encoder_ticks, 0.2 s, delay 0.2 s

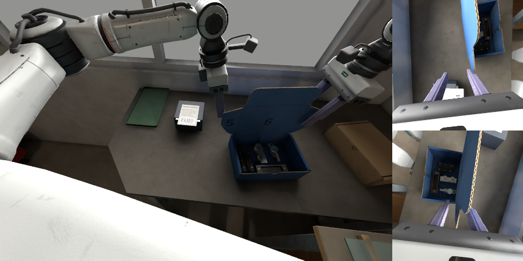R joints 93 38 -88 72 102 -89 -75, 558 -216 920, -3 21 -98, 95 32 4, 50. L joints 92 26 -86 88 91 -83 -9, 520 54 921, 11 -18 -98, -95 -32 -4, 60. Torso joints 311. Base. Head 17 53. Camera 141 22 1272, 58 18 -80, 30 -96 0
3108,2486,1042,2867,3209,1038,1193,50,3095,2340,1069,3050,3085,1106,1946,60,311,0,0,2048,2243,2649

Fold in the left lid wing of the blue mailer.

3106,2487,1044,2864,3213,1038,1189,16,3095,2340,1069,3052,3084,1107,1947,60,311,0,0,2048,2243,2649
